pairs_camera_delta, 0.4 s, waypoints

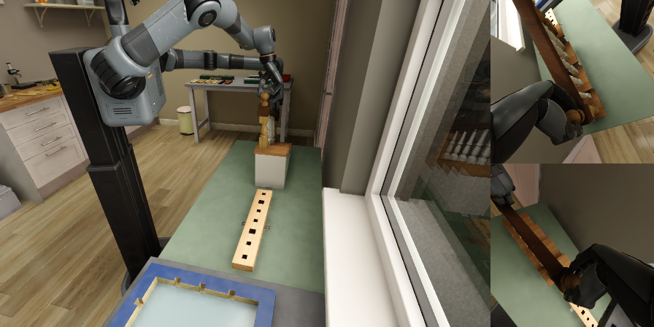R 82 -280 1020, -43 81 40, 90 37 23, 29, tips 12 24 123, 25 68 124, 6 72 125, -14 43 57. L 170 -326 1391, 10 54 84, -3 -84 54, 29, tips 17 -24 123, 25 -68 124, 6 -71 125, -14 -42 56. Base. Camera 703, -2 -86 -50

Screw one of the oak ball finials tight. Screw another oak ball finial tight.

R: position x=-1 y=+3 z=-1 rotation rx=-0.8 ry=+0.2 rz=+1.5 grip=-15 thumb thumb_x=+14 thumb_y=+39 thumb_z=-16 index index_x=-2 index_y=-19 index_z=-6 middle middle_x=+0 middle_y=-22 middle_z=-9 ring ring_x=+0 ring_y=-1 ring_z=+0 | L: position x=+0 y=+1 z=+1 rotation rx=+1.1 ry=+10.5 rz=+6.1 grip=-15 thumb thumb_x=+4 thumb_y=-35 thumb_z=-14 index index_x=-1 index_y=+16 index_z=-5 middle middle_x=+0 middle_y=+21 middle_z=-9 ring ring_x=+0 ring_y=+0 ring_z=+1 | base forward=+0 left=+0 turn_left=+0.0
